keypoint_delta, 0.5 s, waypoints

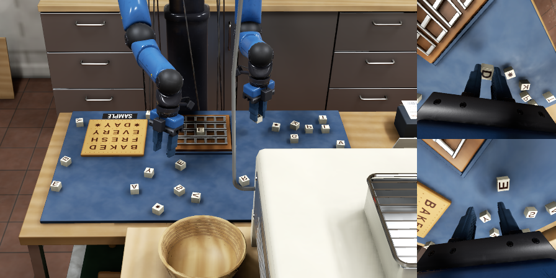R -129 1122 1504, -10 99 -14, 81 0 -58, 44. L 167 1116 1685, 1 100 0, 78 -1 62, 23. Base. Camera 1203, 0 58 81, 100 -1 0

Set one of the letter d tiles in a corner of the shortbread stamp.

R414514415514494424538494501 L395507439467500492530500505 B500500500
